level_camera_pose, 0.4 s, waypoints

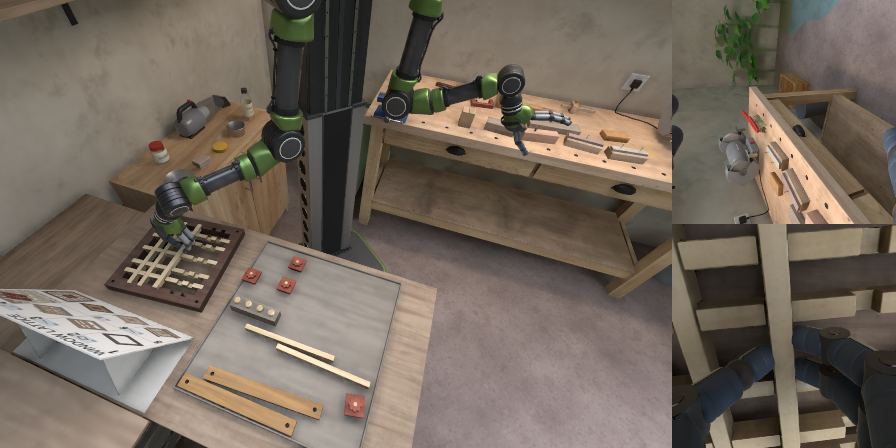R -469 843 626, 8 100 -1, 97 -8 -21, 7, tips 0 -13 144, 12 12 146, -12 11 146. L 711 565 904, 87 42 -27, -40 91 13, 126, tips 0 75 145, 12 -74 147, -12 -74 147. Base. Camera 882, 3 75 66, 100 -4 0
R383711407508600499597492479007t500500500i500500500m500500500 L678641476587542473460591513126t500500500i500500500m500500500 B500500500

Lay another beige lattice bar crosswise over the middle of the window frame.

R383712407508600499597492479000t500527486i500473485m500474486
